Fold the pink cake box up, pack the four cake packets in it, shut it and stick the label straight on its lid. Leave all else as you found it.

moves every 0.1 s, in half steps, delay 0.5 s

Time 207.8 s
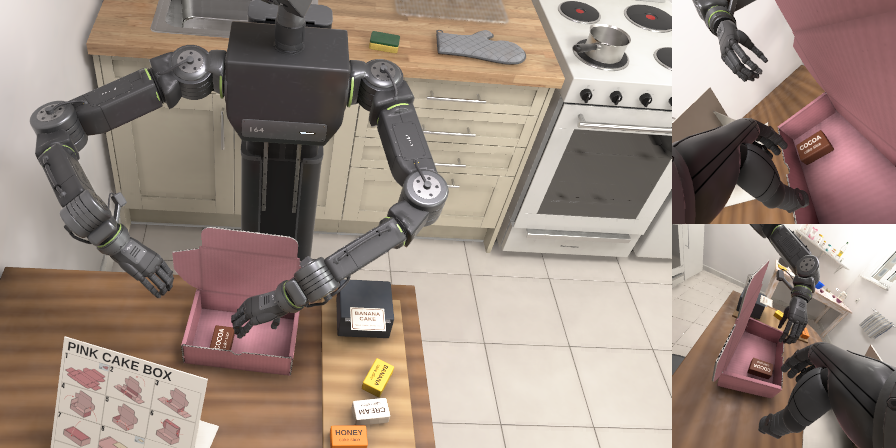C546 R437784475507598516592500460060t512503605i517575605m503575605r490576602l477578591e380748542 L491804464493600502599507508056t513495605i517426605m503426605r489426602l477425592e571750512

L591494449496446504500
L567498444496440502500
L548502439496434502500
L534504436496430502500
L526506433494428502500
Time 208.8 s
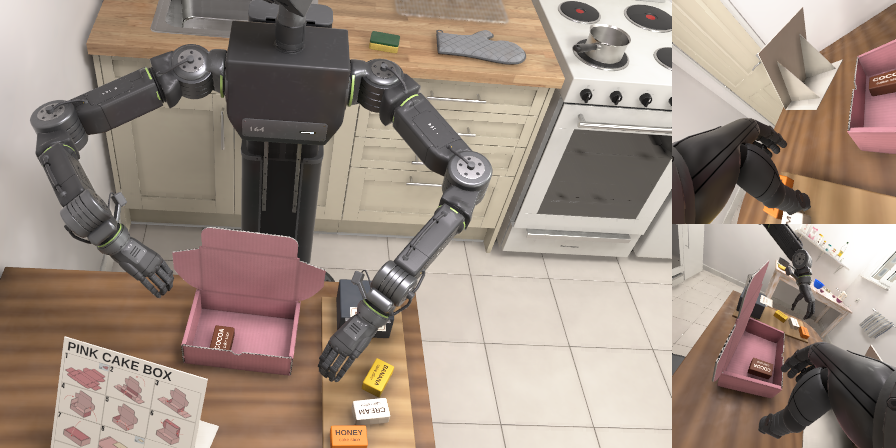C546 R437784475507598516592500460060t512503605i517575605m503575605r490576602l477578591e380748542 L533801441491599490566514574062t513498605i518424605m503424605r489423602l477422591e594744522

L520516437494432500500e426526470
L515540455494448500500e429534474
L508562470496466500500
L505558488
hold
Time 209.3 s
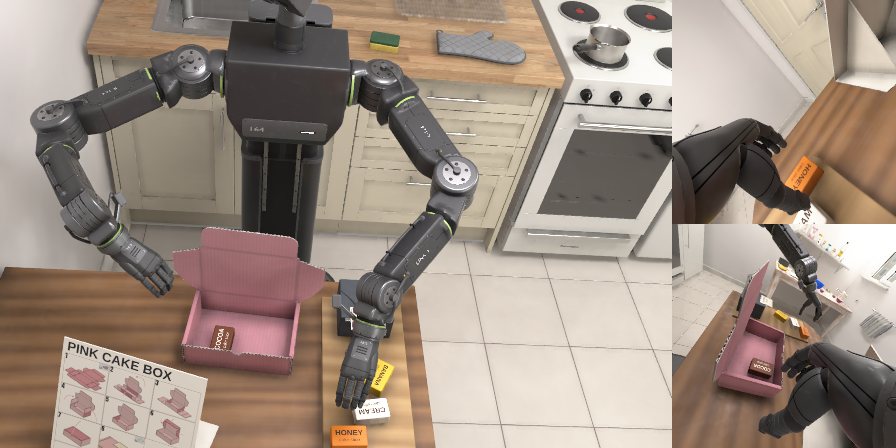C546 R437784475507598516592500460060t512503605i517575605m503575605r490576602l477578591e380748542 L537802428496599485527516595062t513498605i518424605m503424605r489423602l477422591e587744517

hold
hold
hold
L500500504500498500500
hold
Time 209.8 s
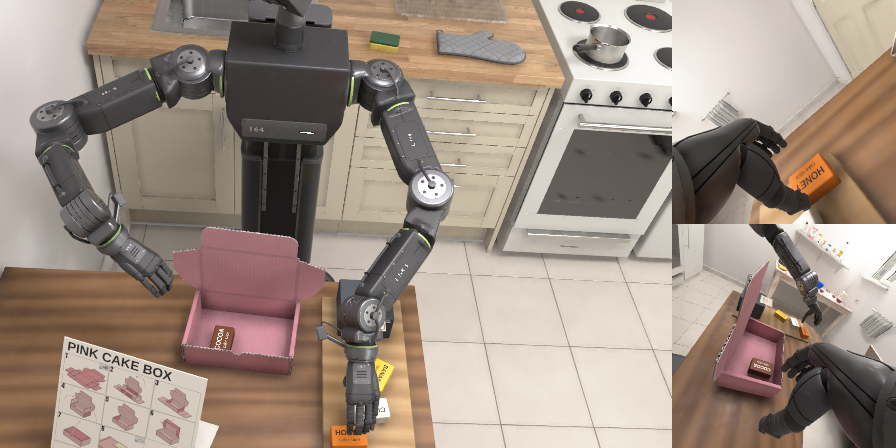C546 R436784475507598516592500460060t512503605i517575605m503575605r490576602l477578591e380748542 L540811419501598481494519598062t513498605i518424605m503424605r489423602l477422591e575750513

hold
hold
L502522498
L502544494500502500500
L503560490
L501560490
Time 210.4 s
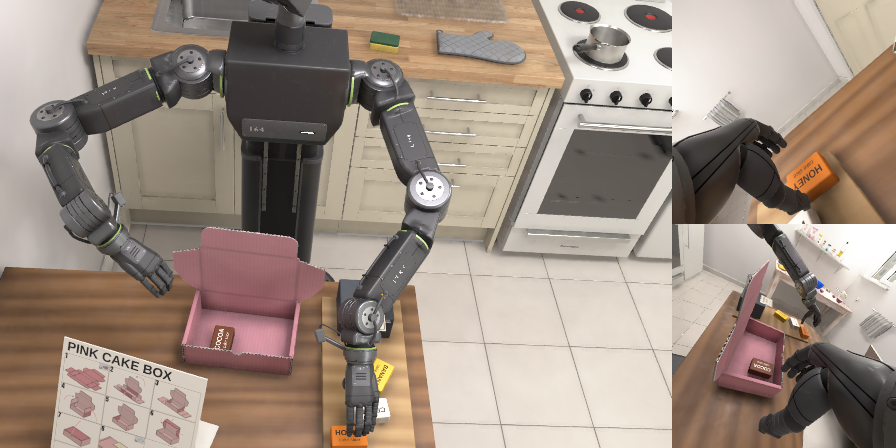C546 R436784475507598516592500460060t512503605i517575605m503575605r490576602l477578591e380748542 L540812419501598481493519598062t513498605i518424605m503424605r489423602l477422591e574751513

L500556492
L502550494
L502536498
hold
hold
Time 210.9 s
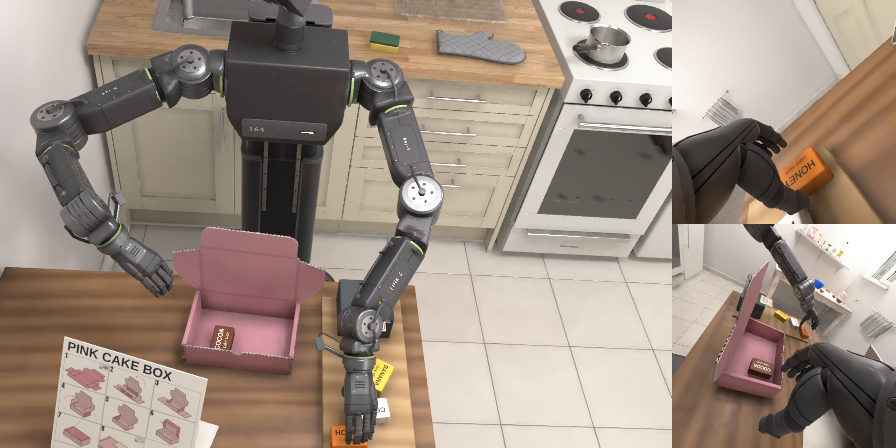C546 R437784475507598516592500460060t512503605i517575605m503575605r490576602l477578591e380748542 L540819417501598481494519598062t513498605i518424605m503424605r489423602l477422591e571754513

Lt500498500i500502500m500503500r500502500l500503501
Lt500492500i500508500m500508500r500508500l500508501
Lt500489500i500511500m500512500r500511500l500511501
Lt500489500i500511500m500512500r500511500l500512500
Lt500490500i500510500m500505500l500504500
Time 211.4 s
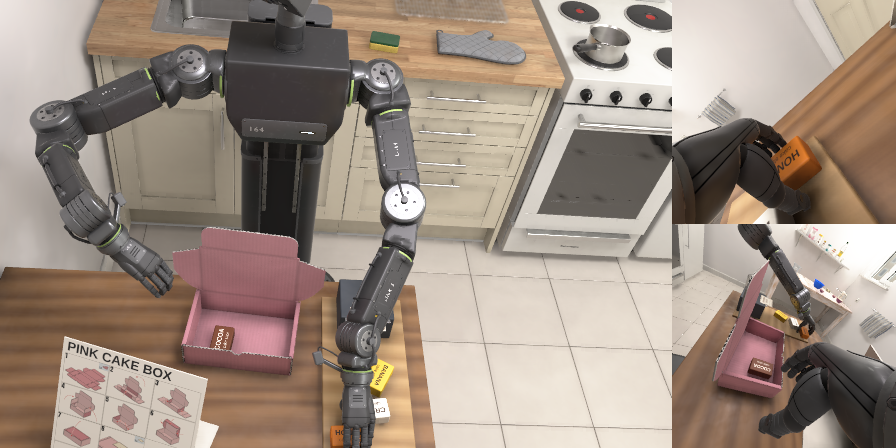C546 R436784475507598516592500460060t512503605i517575605m503575605r490576602l477578591e380748542 L540827416501598481494519598062t513498605i518424605m503424605r489423602l477422591e563760513

Lt500502500i500505500m500498500r500505500l500504500
Lt500494499i500502499m500501499r500501499l500499500
Lt500487498i500505499m500504499r500502499
Lt501479497i500507499m500506499l500500499
Lt501482497i500508499
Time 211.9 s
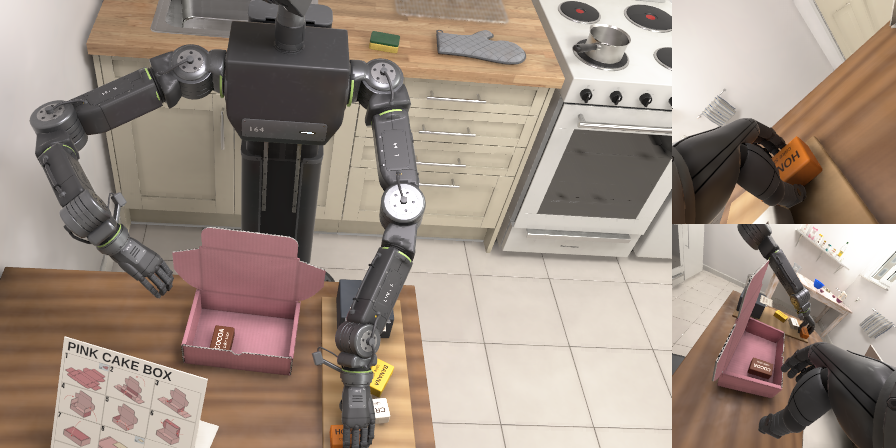C546 R436784475507598516592500460060t512503605i517575605m503575605r490576602l477578591e380748542 L540827416501598481494519598042t513489605i517435606m503435605r489434603l477435592e562760513

Lt501481496i500511498m500507499l500501500
Ll500502501
Lt500481497
hold
Ll500500499
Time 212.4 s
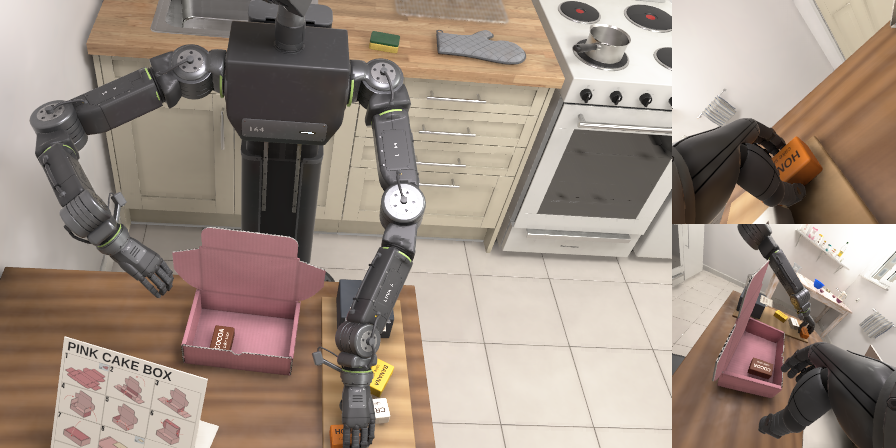C546 R436784475507598516592500460060t512503605i517575605m503575605r490576602l477578591e380748542 L540827416501598481494519598040t513488605i518435605m503435605r489435602l477435591e562760513

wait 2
L500462502t499481496l500502501
L500426504e540456494
L500394506498502500500e556438493
L499392514500506500500
L494406528500520500500l500499500
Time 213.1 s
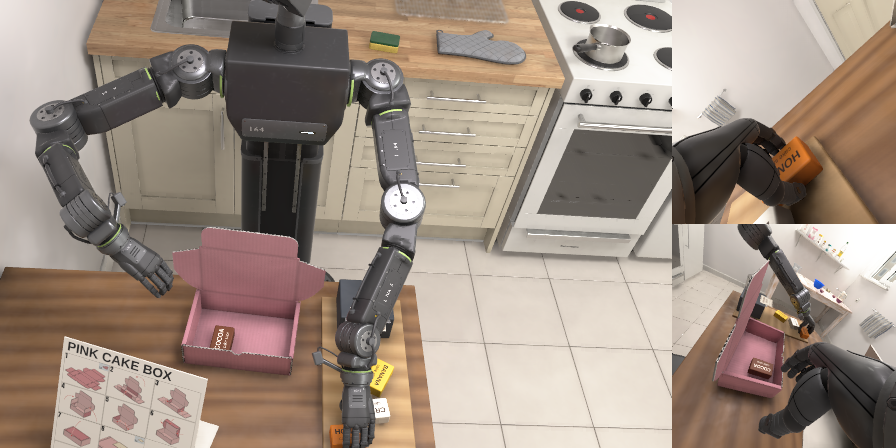C546 R436784475507598516592500460060t512503605i517575605m503575605r490576602l477578591e380748542 L540827416501598481494519598039t513488605i518436605m503436605r489435602l477435591e562760513

L485428543502536500500
L478450561502552502500
L472468574504564502500
L469478582504570504500
L465482586504574502500e553470523
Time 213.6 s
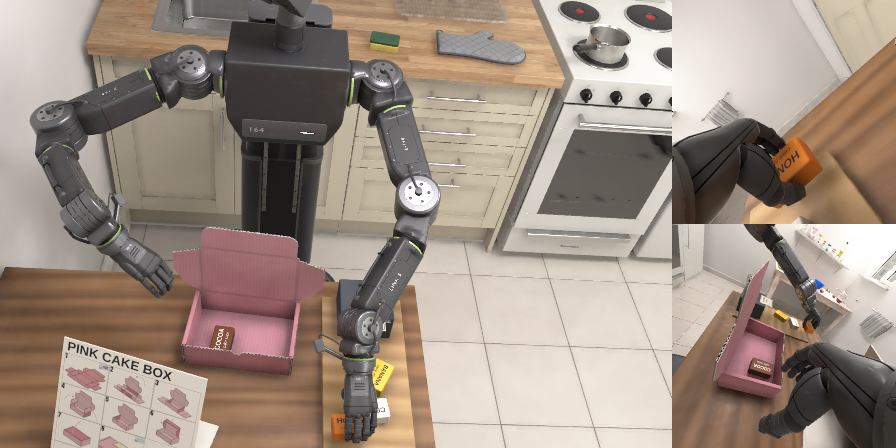C546 R437784475507598516592500460060t512503605i517575605m503575605r490576602l477578591e380748542 L540814416501598480495520598039t513488604i518436605m503436605r489435602l477436592e570752512

L465484586504576502500
L465484586502576502500
L463484584502576504500
L459484584502574504500
L449490581504574504500
